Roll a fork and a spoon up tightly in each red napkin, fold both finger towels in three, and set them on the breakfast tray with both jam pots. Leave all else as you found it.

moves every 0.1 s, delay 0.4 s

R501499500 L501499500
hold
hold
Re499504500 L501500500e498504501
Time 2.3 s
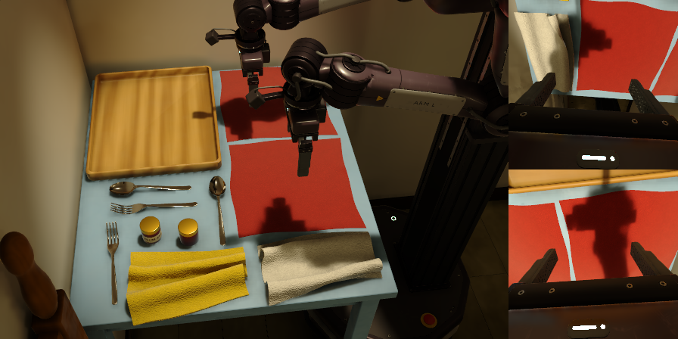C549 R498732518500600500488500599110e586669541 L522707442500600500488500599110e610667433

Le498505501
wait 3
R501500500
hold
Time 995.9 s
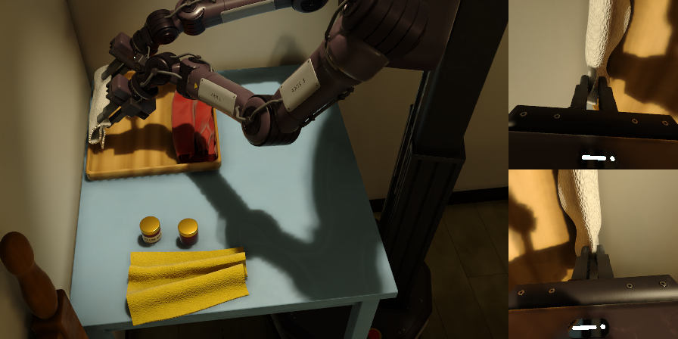C549 R405740536426567491433426496010e534685555 L410740496426567491566574512014e510683439

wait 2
R497499499 L497500498
R494500498 L493501498500501501500
R492503498 L491503498
R492505499 L492505497
R495507499 L495507498
R500509499 L500509499
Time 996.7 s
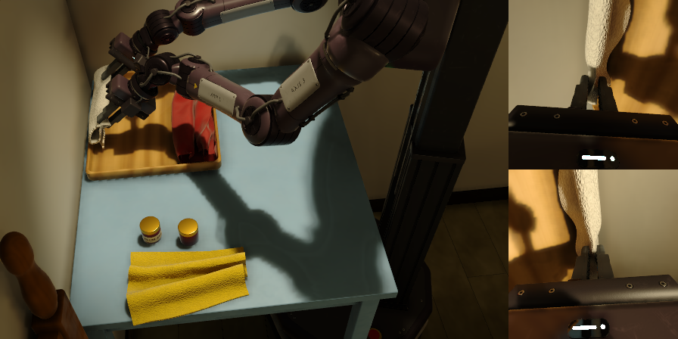C549 R404740536426567491433426496010e533685554 L409740496426567491566574512014e509683439

R506508501 L506508500501500499500
R511505501500501499500 L511505500
R514504501500500498500 L513504500500500498500
R513504501500500497500 L514504500500500498500
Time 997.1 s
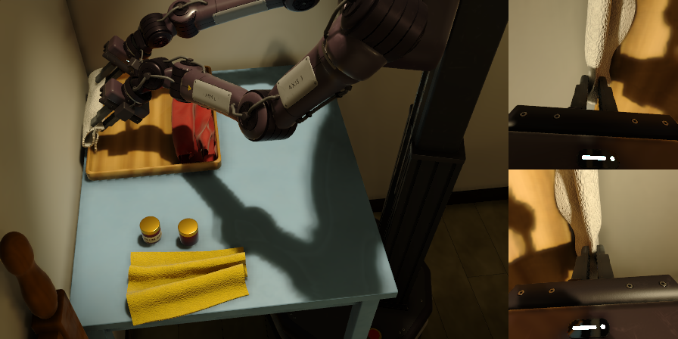C549 R401743535426567491433426495010e529683553 L405743496426567491566575511014e508681441

R513506502500500497500 L513506500500500497500
R512507501500500497500 L512508500500500497497
R511509501501501497500 L511508501500500497500
R510509501501501497500 L511509500500500497500
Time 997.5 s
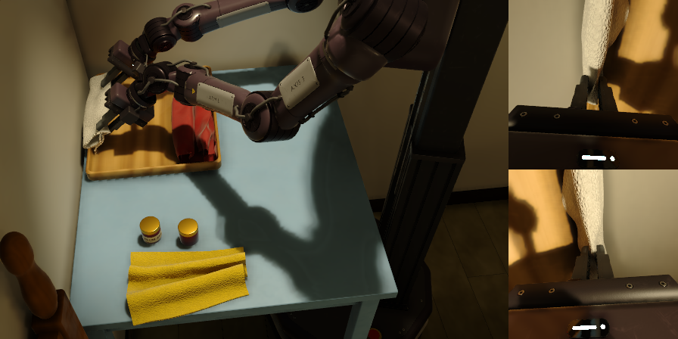C549 R403745536427568492432427496010e531685553 L408746496427568492567574512014e510683441

R510509500500500497500 L510510500501500497500
R509509500500500497500 L509510500501500498500
R507508500 L506507499500500498500
R505506500500500499500 L504505499
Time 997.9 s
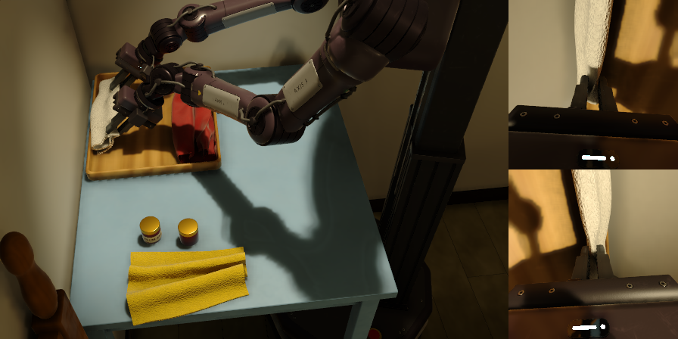C549 R409749537430571492429430495010e534686554 L414749497430571492570570511014e512684441

hold
L502501499
hold
hold
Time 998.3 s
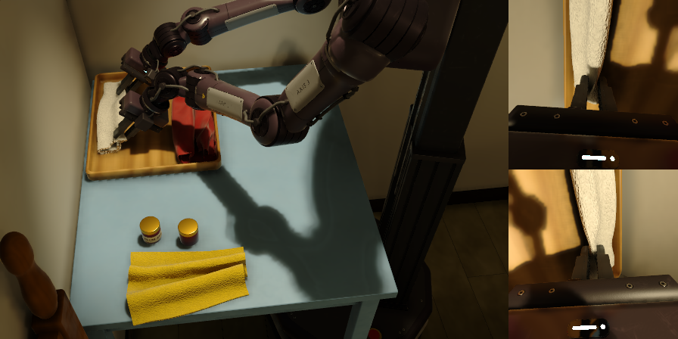C549 R412753537433574492426433495010e535686554 L417753497433573493573568512014e513685441

R500498499501500500505 L500498498
R499497499501500500521 L499497498500500500517
R498496499 L497495498
R497496500500500499527 L497495498500500500522
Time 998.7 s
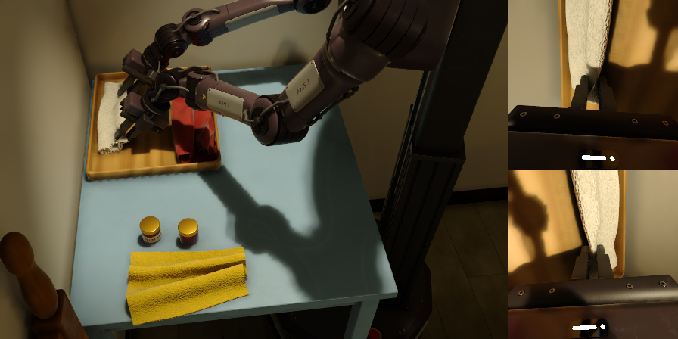C549 R413754537433574492426433495010e535686554 L418755497433574493573567512014e514685442

R497495500 L498495498
R498495499 L499496499
hold
L500498500
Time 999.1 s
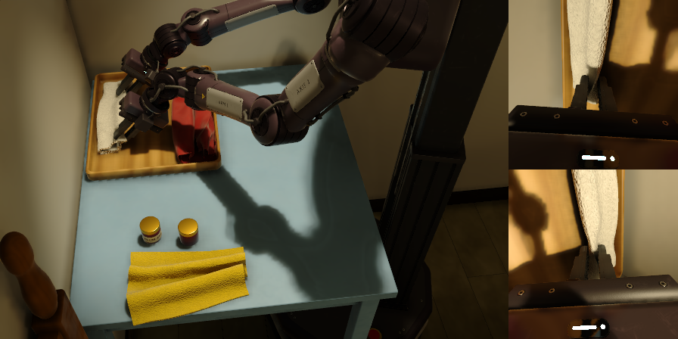C549 R412754537433574492426433495021e535686554 L417754497433574493573567512014e513685441

hold
hold
hold
hold
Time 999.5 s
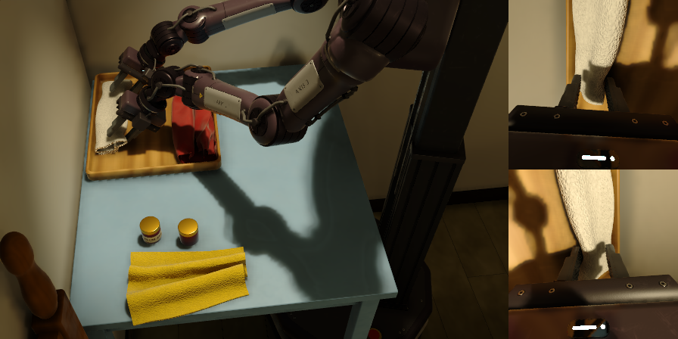C549 R411753537434575492426433495037e533686554 L416753496433574493573567512036e513684441

L502499499
L502498499
hold
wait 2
R504498499 L504499500500500500503
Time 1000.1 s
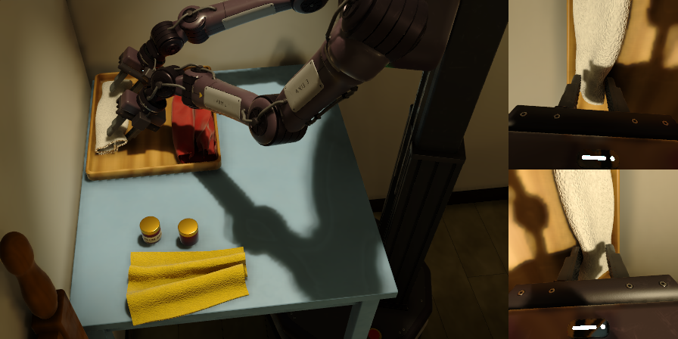C549 R411753537434574492426433495037e533686554 L416753497433574493573567512036e513684441

R507498500500500499504 L507499500501500499504
R510499501500500497500 L511499500501500497500
R513499501500500497500 L513499500500500496500
R514499501501500496500 L514499500500500496500
R514498501501500496500 L514498500500500496500
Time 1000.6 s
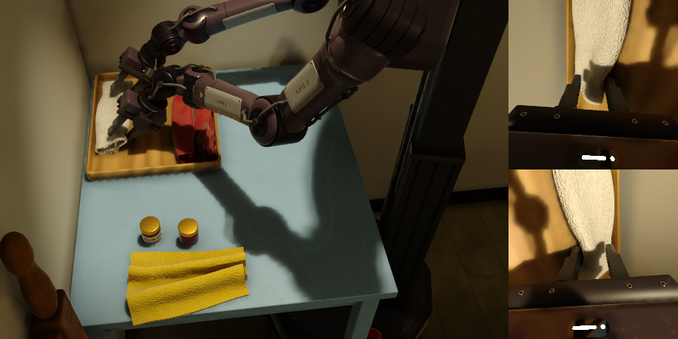C549 R411752537434574492426433495037e534686554 L416752497433574493573567512036e513685441

R514494501501500496500 L514494501501500496500
R515490501501500495500 L514490501501499496500
R514482501 L514483500500499497500
R514478501500500498500e511504500 L514477500500500498500
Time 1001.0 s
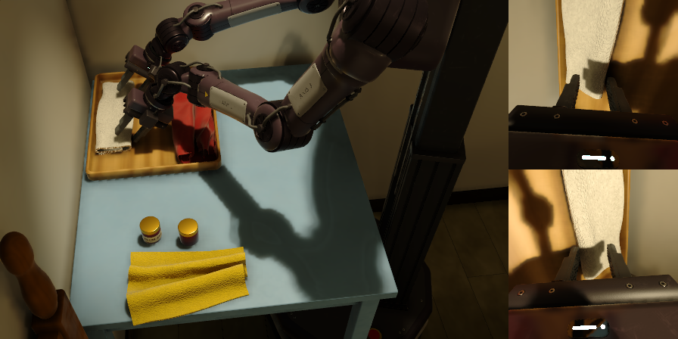C549 R417752538438578493422438494041e537687556 L422752497438578493577562512040e515686439

R514477500 L514477500
R513478499 L513479501
R510483501 L510483500
R507487501 L507487500
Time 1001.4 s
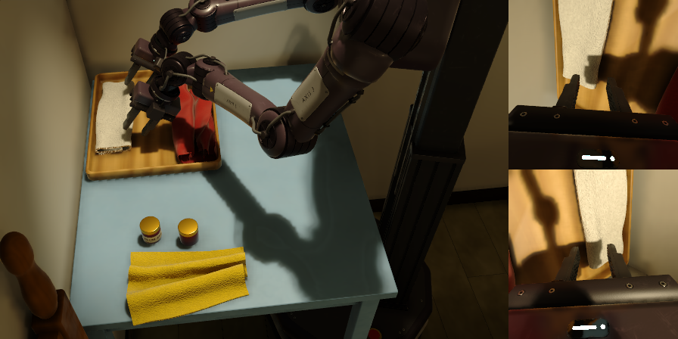C549 R422748538442581494419442494041e542688558 L427748498442581493580559513040e517687436

L504493500
hold
hold
R501498499
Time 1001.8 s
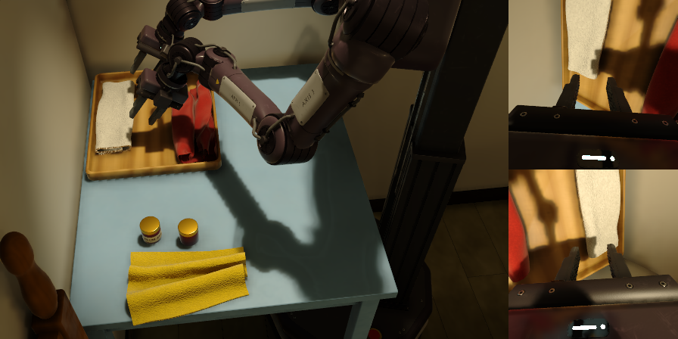C549 R428738539443582493418442494041e547690558 L433738499442582494581558513040e516688432

R501498499
L501499499
hold
hold
R500499498
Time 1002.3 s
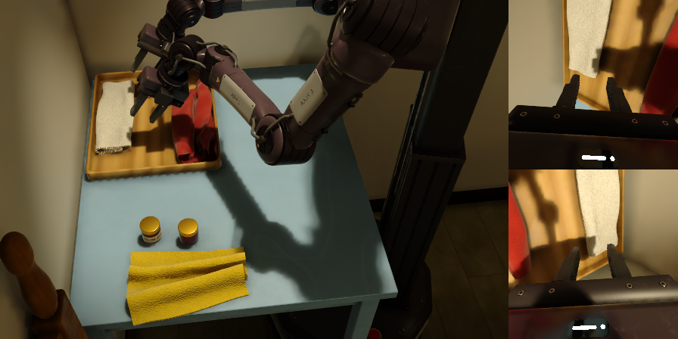C549 R428738539443582493418443494041e548690558 L433738499443582494581558513040e516688431

hold
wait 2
R501497500 L501497499
R501491500e497492499 L501492499e501493503
R501484499e497483499 L500484499e501484504
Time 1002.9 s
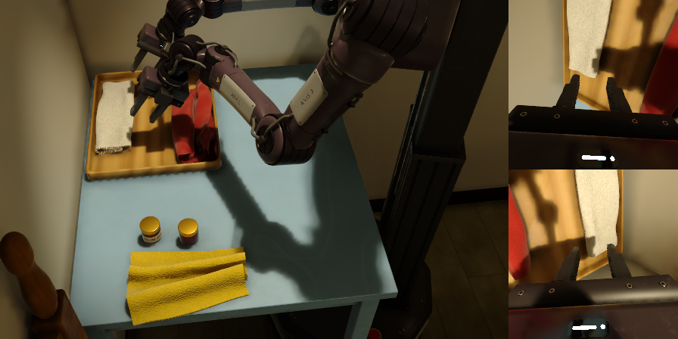C549 R428737539443582493418443494041e547690558 L433738499443582494581558513040e516688431

R501477498e497478499 L501477499e500479503
R502473499e497479499 L502473499e498478501
R501474499e497479499 L501474499e498479501
R501478499e497479499 L500478499e500480502
R501481499e497479499 L500481499e501480502
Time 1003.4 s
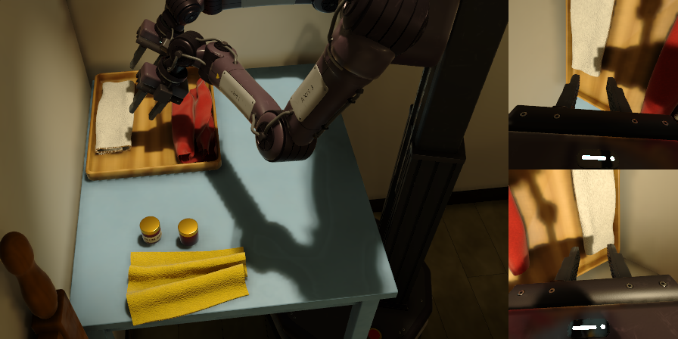C549 R428734539443582493418443494041e547687558 L433734499443582494581558513040e516684432

R501480499e497479499 L501480499e500480502
R501479499e497479499 L501479499e500480502
R501478499e497479500 L501479499e500480502
R501481499e497479500 L501481499e501480502
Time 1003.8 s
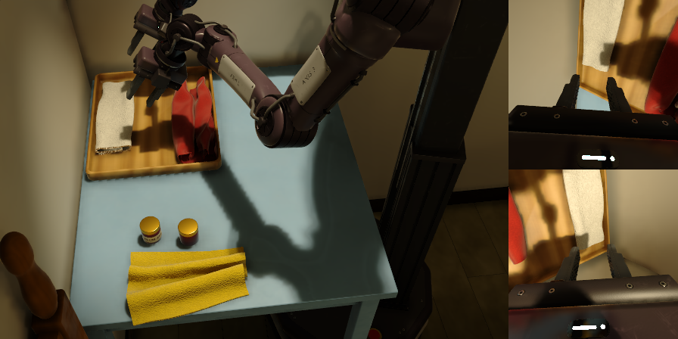C549 R428724539443582493418442494041e547677558 L433724499442582494581558513040e516675431

R501487499e497480500 L501486499e502482504
Le502490503
R501498500
hold
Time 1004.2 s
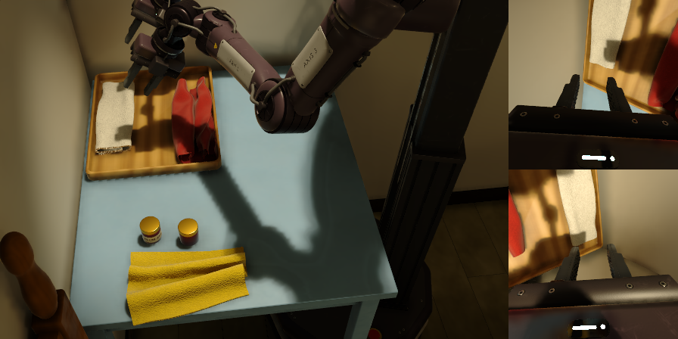C549 R428714539443582493418443494041e547669558 L433715499443582494581558513040e516666431

hold
hold
B499500502
B492499512
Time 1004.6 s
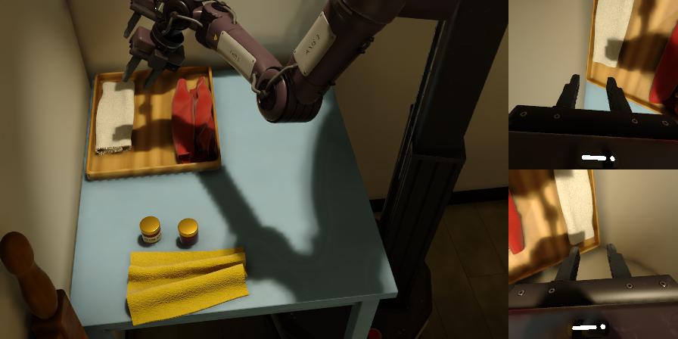C549 R428711539443582493418443494041e547663558 L433711499443582494581558513040e516661432

B481498528
B470497545
B463496557
B460495561
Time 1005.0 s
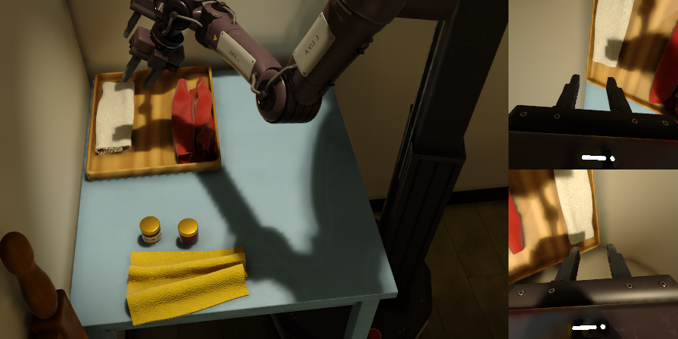C549 R428711539443582493418443494041e547664558 L433711499443582494581558513040e516661431

B463495557
B469497547
B480498532
B491500514
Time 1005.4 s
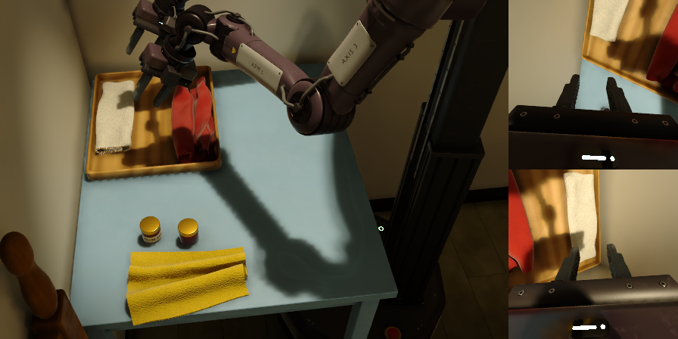C549 R433711520444582486420443484041e550664554 L443711480444582486578558523040e534661423

B494507502
B487519499
B479529500
B476532500
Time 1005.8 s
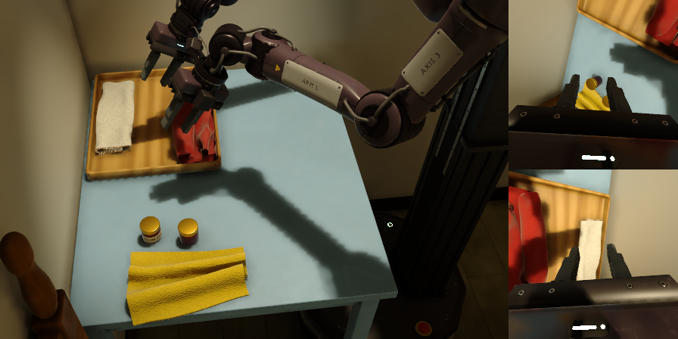C549 R444710498446582479423442472041e552663549 L459711461446581479574558534040e556661419

B480526500
B489514500
hold
hold
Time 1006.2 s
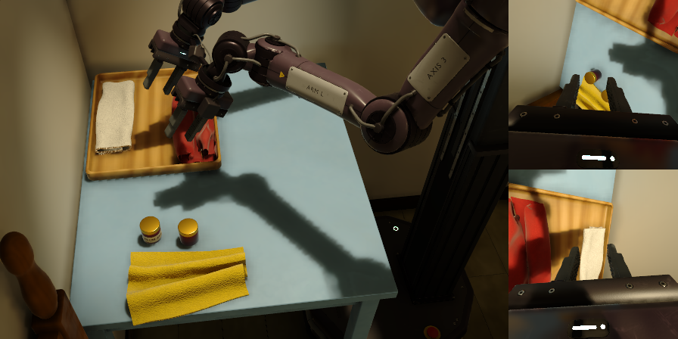C549 R445712495448582478423443472041e559664543 L461712457447582478574557534040e563662412

hold
hold
hold
hold
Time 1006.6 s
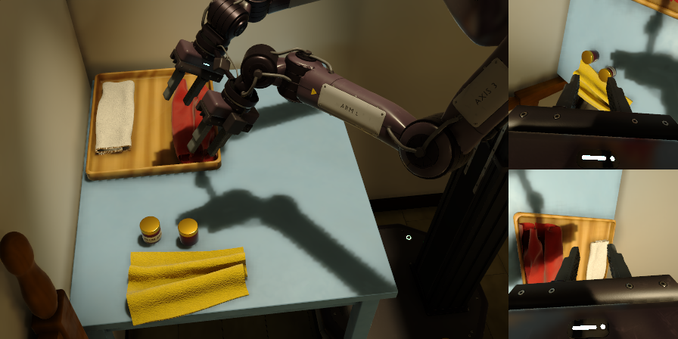C549 R457710483446582479424442471041e565663536 L473711446446581479574558535040e569661406

R502498498
hold
hold
R507502500501501498500 L504501496502497499503
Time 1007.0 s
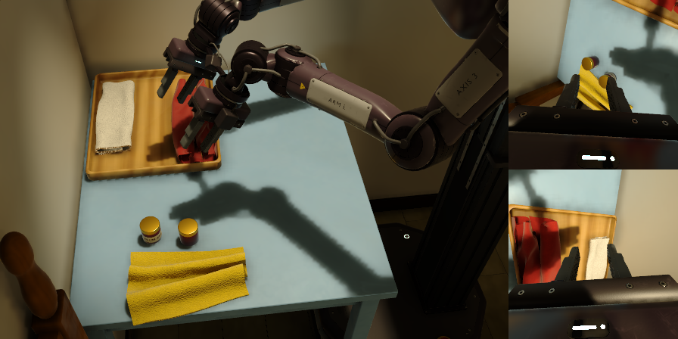C549 R455711486447582478423443472041e565664537 L470711448447582478574558534040e569661406

R516502497502501497506 L511501489505494498508
R524503493503502495500 L516502483508492497500
R529506492505503494511 L517504479510490497509
R531508492505503493500 L517507478511488496500
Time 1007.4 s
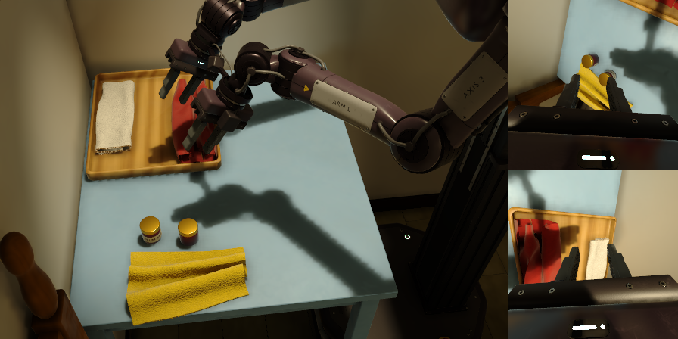C549 R455711485447582478423443472041e565664536 L471711448446582478574558534040e569661406

R530509494504503492510 L517508479511488496505
R530509493504503492500 L516508480510488497500
R530509492504503493505 L515508480510487497505
R531510492503503493500 L514509481510487497500
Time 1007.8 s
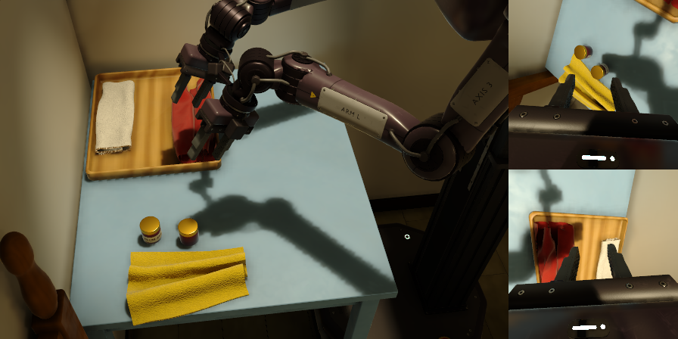C549 R464713483452586484418449472048e568665536 L476713442452586482571550549053e576664404

R530509492503503492506 L513510482510488497505
R530510492503503492500 L511510482509487498500
R529510491502503493506 L510510483509487498505
R529511491501503493500 L509511483509487498500
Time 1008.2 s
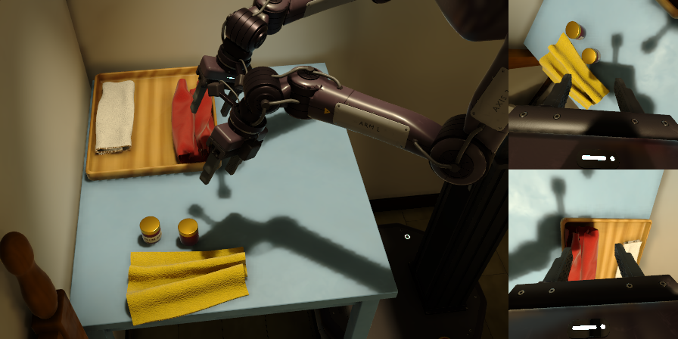C549 R475717481461591490413460473063e572666535 L482716434459590487564539566063e587667406

R529510491501503493507 L508511484508487498505
R529510491501502493500 L507512484507486498500
R529511491501502493507 L507514485506486498505
R529512490501503493500 L507516485505486497500
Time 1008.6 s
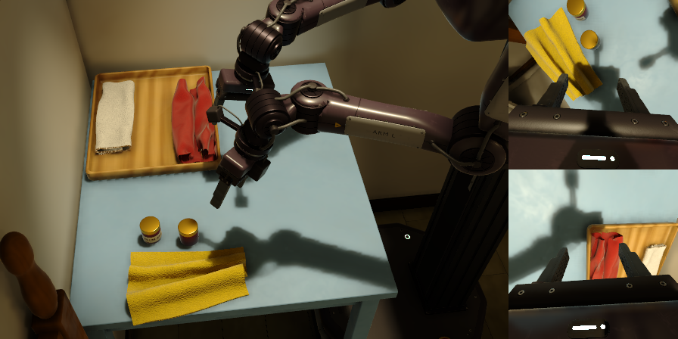C549 R490722477472596496407472476075e577667532 L487721425465594494549523584073e594669413

R529513490500503493507 L506517485505485496505e493499502
R528513491500503493500 L506517486504484495500e492500497
R528513490500503494507 L506518486503485495505e491500496
R527512489500503494500 L505518487503485495500e489499499
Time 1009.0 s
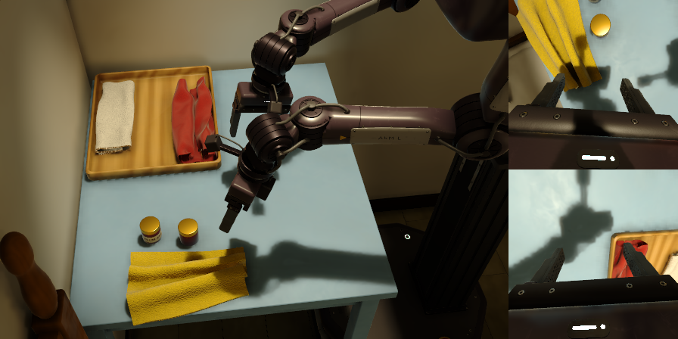C549 R502727473483598498404483479089e582668529 L490727418469595498530511595083e596668420

R526512491501503494503 L505518488503485495500e488498499
R521510492500503495500 L504515491502488496500e490498497
R515508494500502497500 L502511493501491498500e493499497
R509504497 L502506497501495499500
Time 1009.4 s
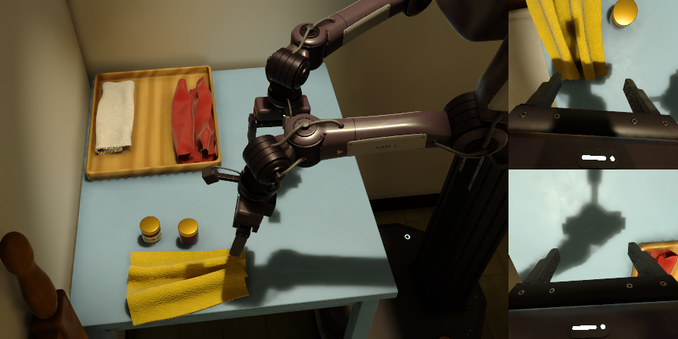C549 R514733468492600499402492484103e586669527 L493735411476597498508504600093e593668421

L501501500500499500503
R501499501 L501499501500500500500
hold
hold
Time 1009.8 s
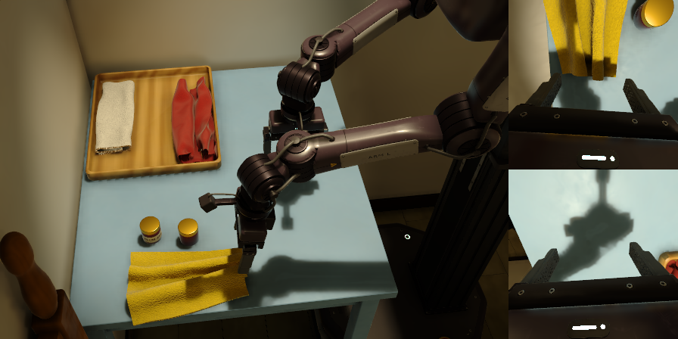C549 R523737465499600500401499488106e589669525 L494742407482598498491501600093e590667420

hold
hold
hold
hold
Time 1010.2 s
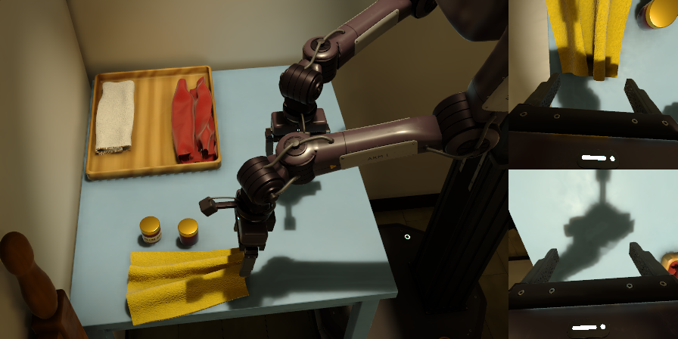C549 R524738464500600500401500488106e589669525 L494743407483599498488500599096e589667420

R501500501
L501499500
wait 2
L499502498500500499496
L496506497500500497500
L494510496500500496500
L493514495501500495500
L493516495501500495497
L493517496500500496500
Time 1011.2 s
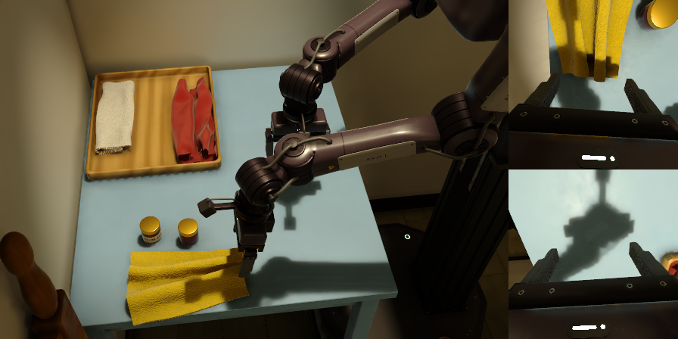C549 R524738465500600500401500488106e589669525 L494743406484599498488500599096e589667420

L495518497500500497497
L496518498500500498500
L498515499
L500510500500500499500
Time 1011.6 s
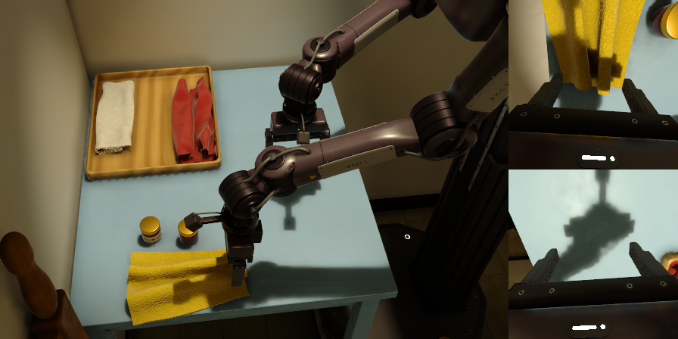C549 R524738465500600500401500488106e589669525 L490751404492600499488500599089e579665418

L502506500
L501503500
hold
hold
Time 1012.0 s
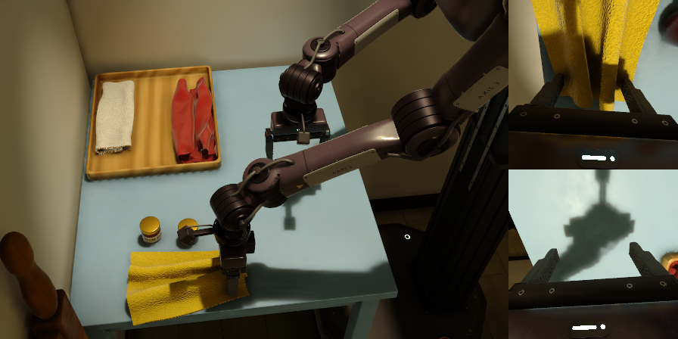C549 R524738465500600500401500488106e589669525 L488758403495600499488500599086e571662416

hold
L506501500
L511501500
L517501501
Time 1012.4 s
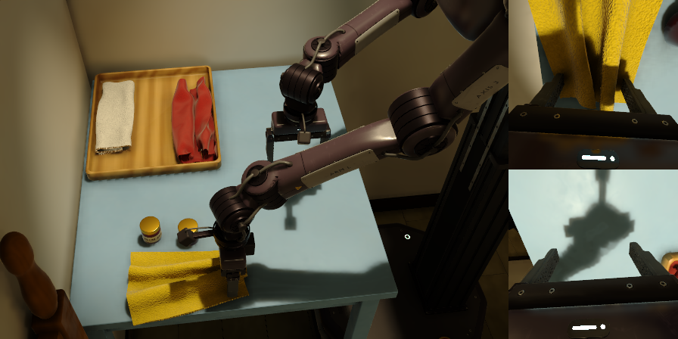C549 R524738465500600500401500488106e589669525 L488759403495600499488500599086e569661415

L522501501
L524501501500500499500
L524501501
L523502501500500499500
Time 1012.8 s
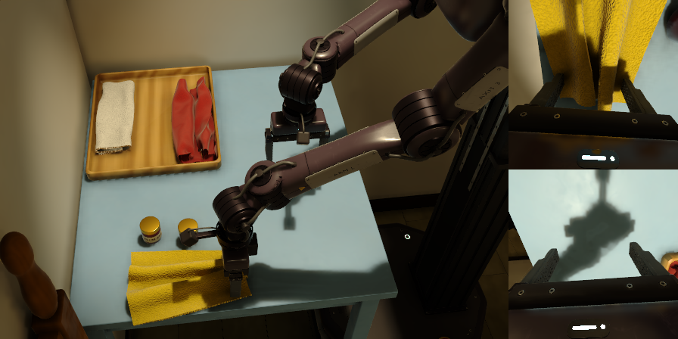C549 R524738465500600500401500488106e589669525 L490759403495600499488500599086e571662416

L523502502
L524501503500500498500
L524501503
L523502503
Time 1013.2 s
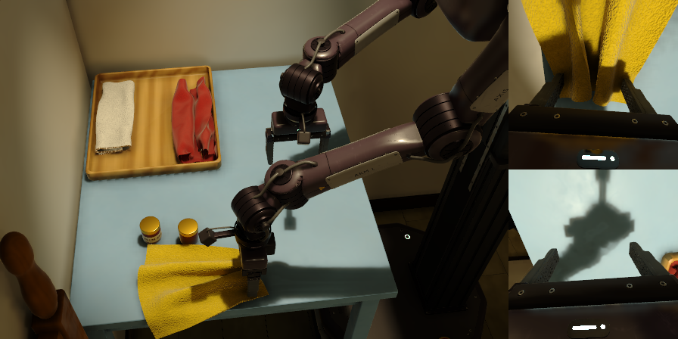C549 R524738465500600500401500488106e589669525 L498759403495600499488500599086e581666417

L524502503501500499500
L524501503501500498500
L524501503
L524502504
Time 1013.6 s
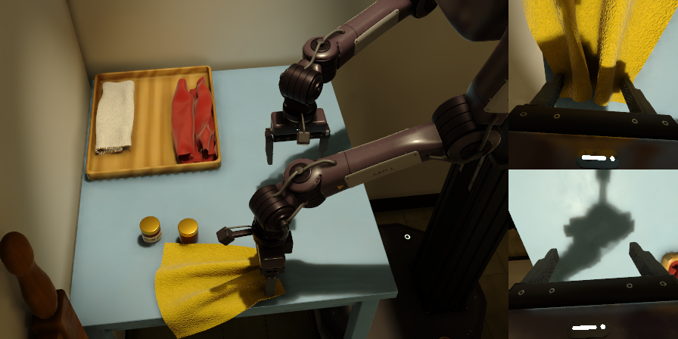C549 R524738465500600500401500488106e589669525 L507759404497600499488500599086e589668419

L524501504500500499500
L523501504500500498500
L522502503
L518501503
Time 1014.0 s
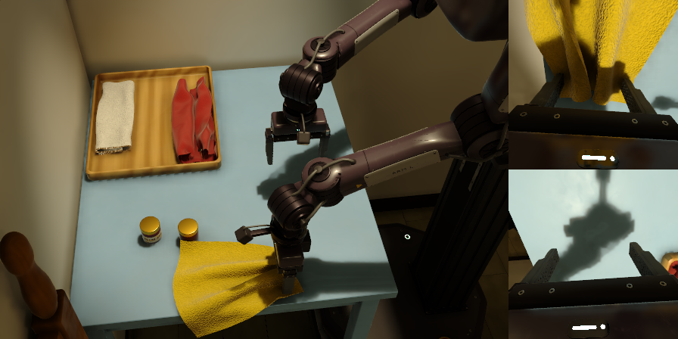C549 R524738465500600500401500488106e589669525 L517759405498600500488500599086e598668420

L514501503
L509502502
L505501501500500499500
hold
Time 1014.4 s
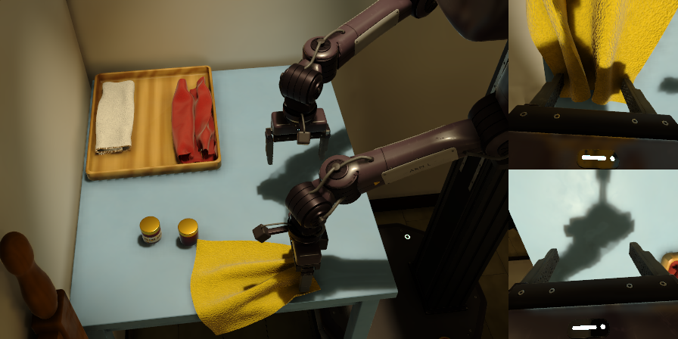C549 R524738465500600500401500488106e589669525 L525759406499600500488500599086e606668421

hold
L506501503
L510501505
L513501507
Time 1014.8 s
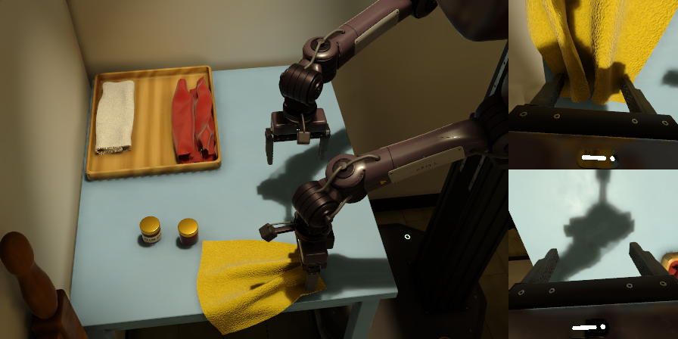C549 R524738465500600500401500488106e589669525 L528759407499600500488500599086e608668422

L516501509
L517501511e514498498
L518501511e515498497
L518501511
L517502511
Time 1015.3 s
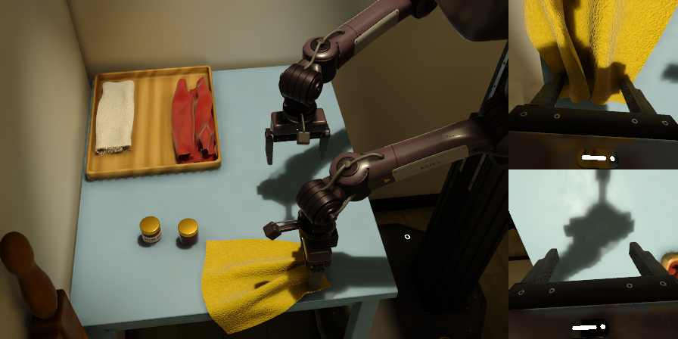C549 R524738465500600500401500488106e589669525 L530759408500600500488500599086e611668422

L516501511
L517501512
L517501512
L517501512
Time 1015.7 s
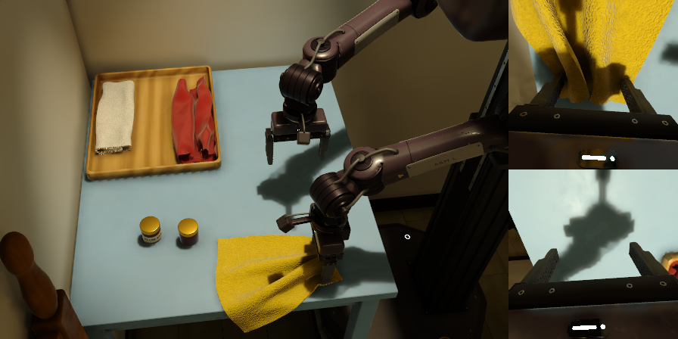C549 R524738465500600500401500488106e589669525 L537759412500600500488500599086e618666422

L517501512
L516501513
L516501513e510497498
L515501513e511497493
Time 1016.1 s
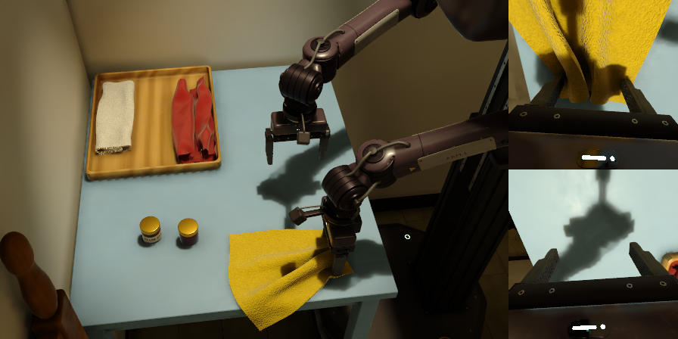C549 R524738465500600500401500488106e589669525 L542759416500600500488500599086e623665423

L515501513e510497495
L515501513
L512501511
L509501508
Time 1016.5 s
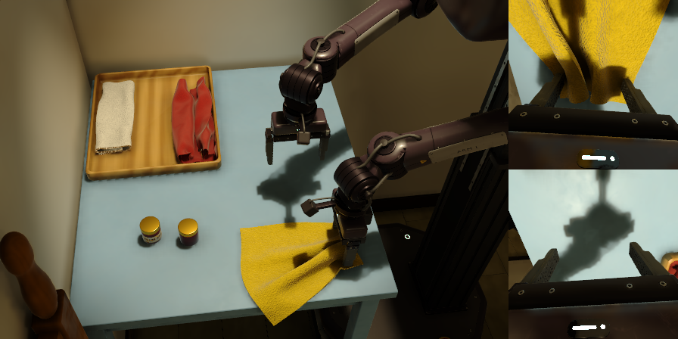C549 R524738465500600500401500488106e589669525 L548759421500600500488500599086e628663423

L506501505
hold
L503501501
hold
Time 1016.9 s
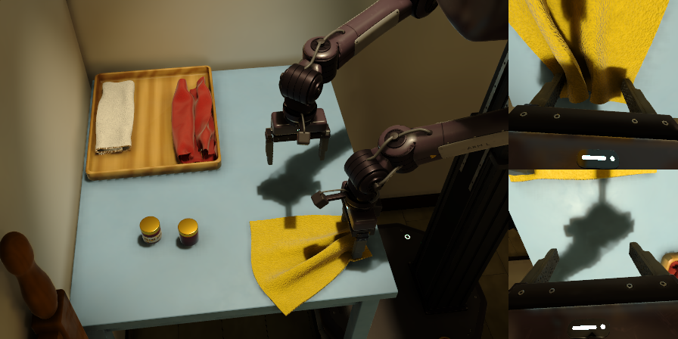C549 R524738465500600500401500488106e589669525 L554759427500600500488500599086e632662422

L503500501500500499503
L503495501
R502500499 L502488501500501500504
R502500498 L501482500
R501500497 L501479499500502500500
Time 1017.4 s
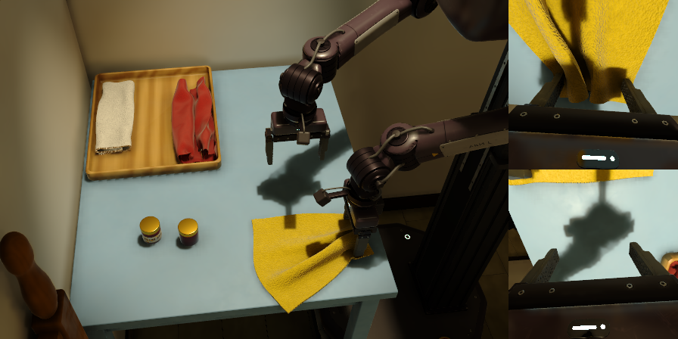C549 R524738465500600500401500488106e589669525 L555759428500600500488500599086e633662422

R501501497 L500479496500507500500
R502502496 L499481493500512500500
R502502496 L499483490500516500500
R502502496 L499484488500518500500
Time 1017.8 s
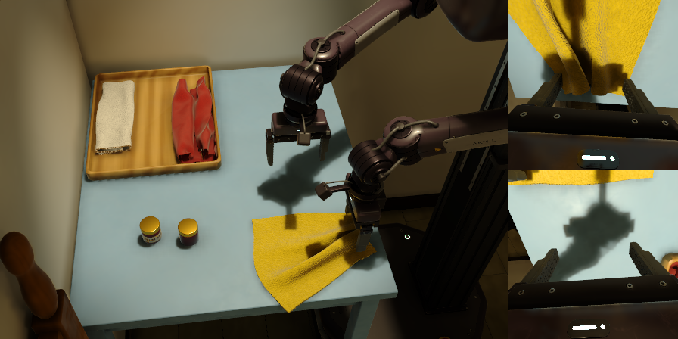C549 R524738464500600500401500488106e589669525 L555753428500600500489500599090e634661420

R502502495 L499487488500518500500
R502502495 L499490490500516500500
R502502495 L498492490500515500500
R503503495 L497493489500515500500
